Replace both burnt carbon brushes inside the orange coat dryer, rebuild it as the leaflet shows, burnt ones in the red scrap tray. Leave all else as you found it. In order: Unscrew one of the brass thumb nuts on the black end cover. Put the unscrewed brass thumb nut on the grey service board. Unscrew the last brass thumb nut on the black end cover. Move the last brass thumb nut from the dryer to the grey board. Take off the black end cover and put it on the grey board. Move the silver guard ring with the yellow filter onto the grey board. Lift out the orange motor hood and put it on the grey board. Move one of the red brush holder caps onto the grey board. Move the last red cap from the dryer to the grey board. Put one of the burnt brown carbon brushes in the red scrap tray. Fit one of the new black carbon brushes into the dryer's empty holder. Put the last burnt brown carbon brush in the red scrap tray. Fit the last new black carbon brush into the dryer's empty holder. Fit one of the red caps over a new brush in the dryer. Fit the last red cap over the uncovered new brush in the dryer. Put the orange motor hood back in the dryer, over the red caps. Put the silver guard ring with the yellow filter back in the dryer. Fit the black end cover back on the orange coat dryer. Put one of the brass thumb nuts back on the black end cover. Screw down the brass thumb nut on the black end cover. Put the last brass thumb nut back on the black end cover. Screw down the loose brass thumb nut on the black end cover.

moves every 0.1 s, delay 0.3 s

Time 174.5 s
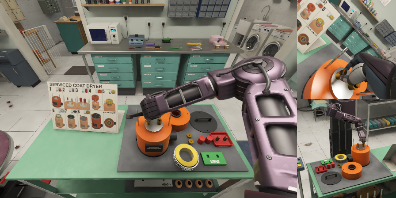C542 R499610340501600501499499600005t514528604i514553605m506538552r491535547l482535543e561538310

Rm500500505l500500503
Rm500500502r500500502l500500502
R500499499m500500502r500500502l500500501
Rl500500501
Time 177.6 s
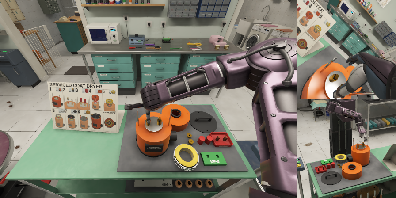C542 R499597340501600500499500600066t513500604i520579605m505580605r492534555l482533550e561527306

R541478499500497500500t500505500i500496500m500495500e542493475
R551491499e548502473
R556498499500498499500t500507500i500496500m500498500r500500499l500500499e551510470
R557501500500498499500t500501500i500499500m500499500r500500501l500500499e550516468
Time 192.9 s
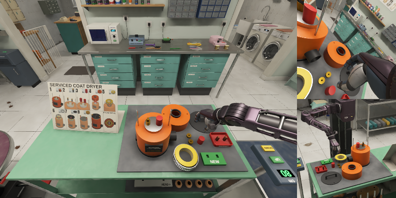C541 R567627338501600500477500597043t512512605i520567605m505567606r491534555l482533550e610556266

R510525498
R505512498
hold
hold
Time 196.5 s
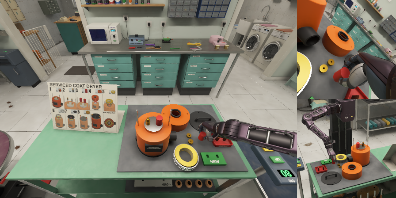C541 R570633339499600501482499598022t512521604i521556605m505555605r492534550l482533545e610558267

R478445505500498503500
R478445505500498503500i498488497r500501499l500501499
R476447505500498503500
R473448505500497504500e493481512
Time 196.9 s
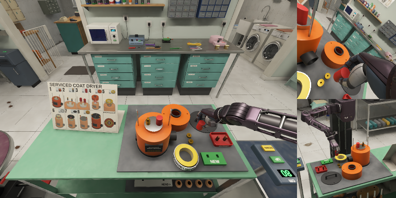C541 R563614341494600501479498598021t513521604i520556605m504554605r492535548l482534543e610553266

R467452504500497504500
R461458502500497504500
R452467500500497504500
R447478498500497504500
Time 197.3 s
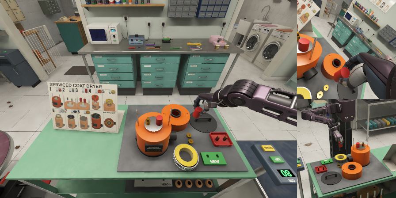C541 R551591343489599501476497597021t513521604i520556606m504554605r492535547l482535543e608547270

R443488496500498503500
R441495495500498503500e475486531
R441499494501498504500e471487531
R441501494501497504500t502523492r500501499e469488530
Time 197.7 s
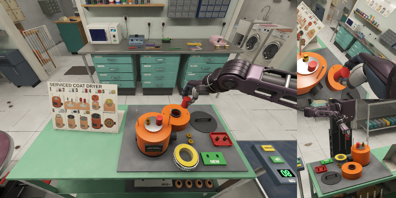C541 R535582343485599500473496596021t513521604i520556606m504554605r492535547l482535543e601540281

R446510494501497504500e470499529
R457526496500497504500e475510525
R471536497500498504500
R484536499500498503500
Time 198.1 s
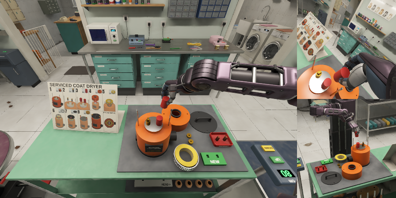C541 R512581341480598500470494595021t513521604i520556606m504554605r492536547l482535542e589536293

R491526498
hold
R498503498
hold
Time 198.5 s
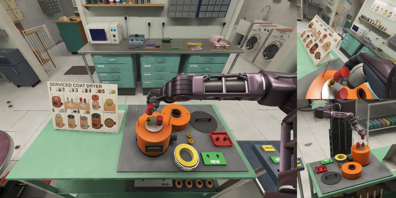C542 R501595340476597499467493594021t513521604i520557606m504554605r492536547l482535542e584543299

hold
R502508500502500502500
R504515499503501504500
R504518499503501503500t501522493i498487496
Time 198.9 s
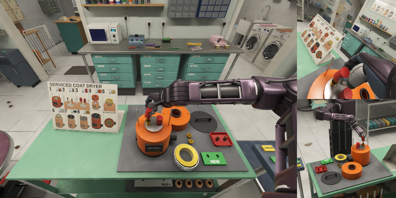C542 R501596340476597499467492594021t513521604i520557606m504554605r492536547l482535542e584544300

R502513499
R499511499
R498508499500500500500
R497506499
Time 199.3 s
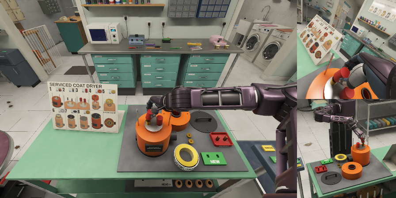C542 R502601340473596503468488594021t512521604i520556606m504554605r492536547l482535542e586549299

R496503499
R496502499
R496502499500500499500
R496502499500500494500
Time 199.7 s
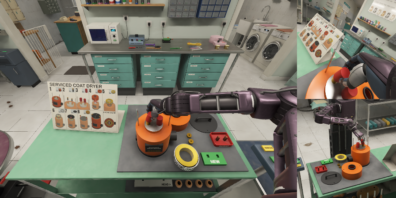C542 R502604340472596503468488594021t512521604i519556605m504554605r492536547l482535542e585551299

R494502499500500488500e483486511
R493502499500500484500
R493502500501500484500
R495501499501500490500
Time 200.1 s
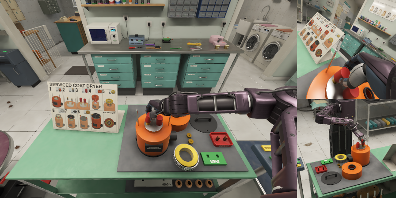C541 R501605340479598502467491594022t512521604i519556605m504554605r492536547l482535542e582549302

R498500499500500496500
hold
hold
hold
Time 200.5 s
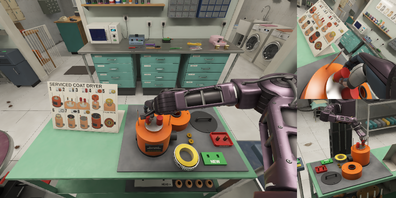C542 R500606340494600503466495594022t512521604i519556605m504554605r492536547l482535542e576545305

hold
hold
R499500498
hold
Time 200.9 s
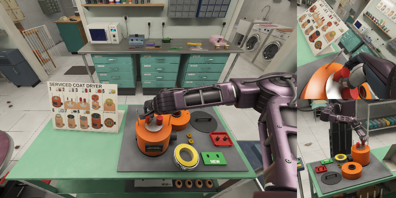C542 R500606340494600503466495594021t512521604i519556605m504554605r492536547l482535542e575545305

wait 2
R498503499500500498500
R498507499500500497500
R498510499
R499510499
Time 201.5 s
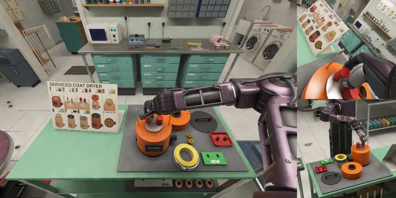C542 R500606340494600503466495594021t512521604i519556605m504554605r492536547l482535542e575546305

R499509499
R499508499
R500507498
hold
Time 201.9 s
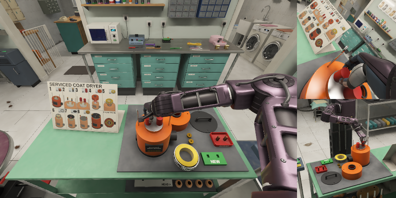C542 R499610340496600503466496594021t512521604i519556605m504554605r492536547l482535542e574548306

R500503499
R500500499
R500498499
R500496498
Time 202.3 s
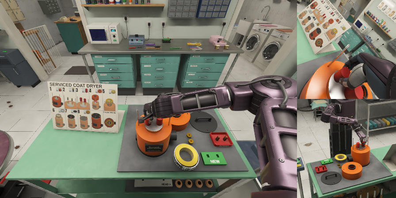C541 R499610340496600503466496594021t512522604i519556605m504555605r492536547l482535542e574548307

hold
hold
R499498498
R499499499t502517496i499489497m500491497
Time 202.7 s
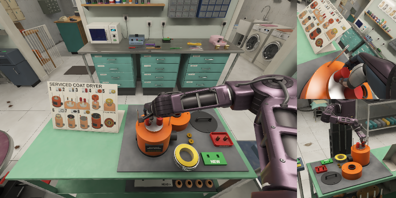C542 R500609340496600502466497594021t512522604i519557606m504555605r492536547l482535542e574547306

R500500499t501506499i500496499m500497499
Rt500499500i500501500m500501500
R499501498t500497500i499503500m500503500
Rt500495500i499505500m500505500
R499500499t500490499i500509499m500511499r500499504l501498502
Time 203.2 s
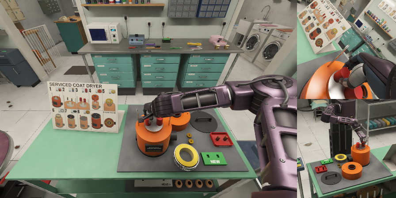C542 R499610340496600502466496594023t512521605i520557606m504555606r492536547l482535542e574548306

Rt500493500m501510499r500499503l500498504
Rt500496500i501504500m501505500r500498506l500499503
Rt501500500i500500501r500500503l500500505
R499497499i500499500r500500503
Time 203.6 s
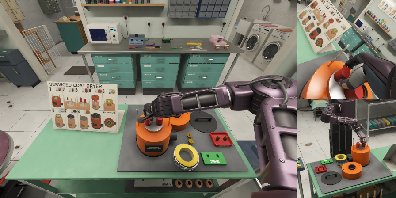C542 R499610340496600502466496594038t512514604i519565605m504564605r492535549l482534544e574548306

R499484499m500499500r500500502
R499469499t500494501i500505500m500505500e502478496
R498454499t500482500i500518500m500517499r500500501l500500501e501469494
R500448500500500499500t500482500i500518500m500518500r500500501e501468492
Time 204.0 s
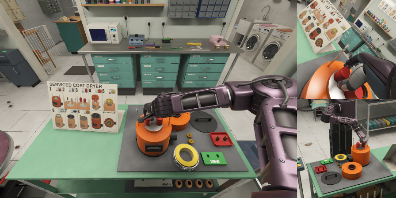C542 R499608340496600503466496594041t513512604i520566605m505566606r492535553l482533549e574547306

R510451506e510473487
R523460514r500499501
R538476523499500499500
R547490528
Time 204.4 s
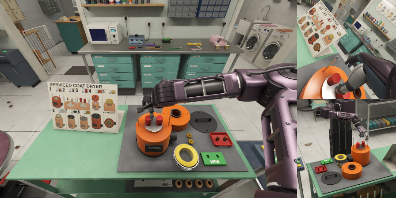C541 R501590341497600503466496594078t513494604i520585605m505584606r492535555l482533550e576536303

R551500531
R551504532500501499500e523511485
R547513532e516512490
R541524531500501499500e510514495
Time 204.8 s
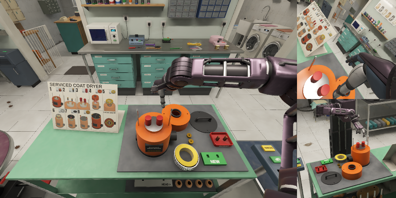C541 R515584350498600502466498594080t513493604i520585605m505585606r492534555l482533550e586536296

R531538528
R522548525500500499500
R514555522500500499500
R511557521
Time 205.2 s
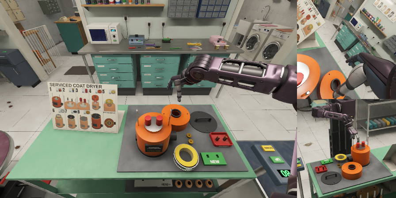C541 R533591362498600501467499594080t513493604i520585605m505585606r492534555l482533550e590542294

R509557519500501499500e486526514
R508555518e484525514
R506547516501500499500
R504536512501500499500
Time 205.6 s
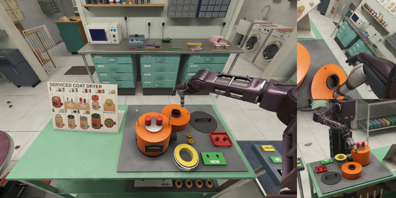C542 R540612371499600500467500594080t513493604i520585605m505585606r492534555l482533550e587552298

R501519506
R500507501
hold
hold
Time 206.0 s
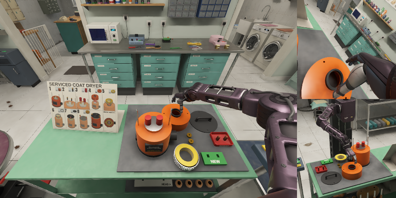C542 R543629377500600500467500595080t513493604i520585605m505585606r492534555l482533550e582559301

hold
R498512499
R498524498499499500500
R499528498
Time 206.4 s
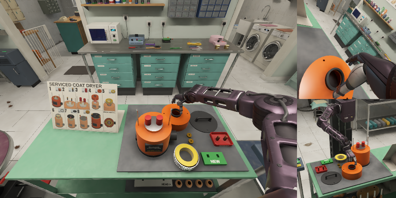C542 R543629378500600500467500595080t513493604i520585605m505585606r492534555l482533550e582559302

R500523499t500505500i500495500m500496500
R499514499
R499507498t500505500i500496500m500496500
R499502499t500504500i500496500m500496500
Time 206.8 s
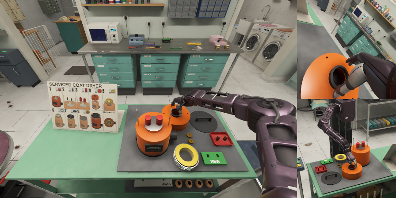C542 R543637377500600499467501594079t513493604i520585605m505585606r492534555l482533550e579565302

Rt500505500i500495500m500496500
R499499499t500505500m500496500
Rt500499500i500496500m500495500
Rt500499500i500501500m500495500
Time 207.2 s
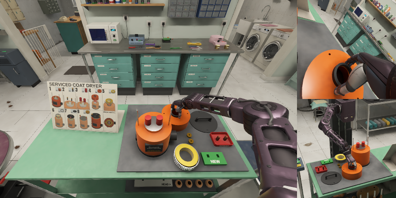C542 R543640377500600499467501594066t513500605i520578606m505579606r492534555l482533550e579566303

Rt500505500i500499500m500499499
Rt500514500i500495500m500496499r500500498l501500499
Rt501522499i499490500m500492499l501500498
Rt501523499i499489500m500489499r500500497
Ri499488500m500487499l500500498
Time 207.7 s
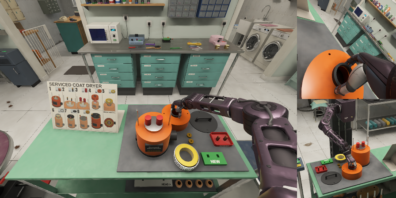C542 R543640377500600499467501594062t513501604i520576605m505576605r492534555l482533550e579566303

Rt501523498r500500498l500500498
R499498500t502523498i499488500r500500498
Rr500500498l500500498
hold
Rr500500498l500501498
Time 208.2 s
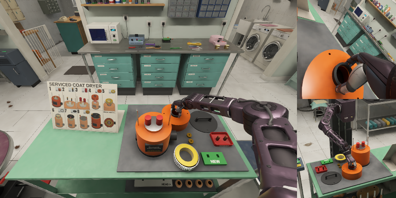C542 R543640377500600499467501594059t512503605i520575605m505575605r492534552l482533547e579566303

hold
R499498499
R499490499r500501499l500501498
R499475499e506485498
R498458499e509476497
R498445498m500489498r499501499e511469495
